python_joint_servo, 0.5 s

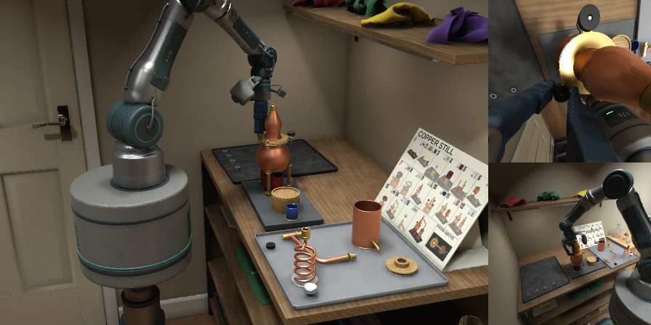R joints -30 27 106 -6 56 -117, 463 223 229, -10 -15 -98, -49 -85 17, 26. Torso joints 272. Base. Camera -52 -1566 825, 23 90 -36, 97 -26 -2
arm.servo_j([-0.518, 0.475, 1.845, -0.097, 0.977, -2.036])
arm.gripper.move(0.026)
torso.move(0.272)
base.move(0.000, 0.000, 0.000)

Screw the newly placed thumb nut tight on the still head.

arm.servo_j([-0.497, 0.481, 1.833, -0.027, 0.999, -1.729])
arm.gripper.move(0.041)
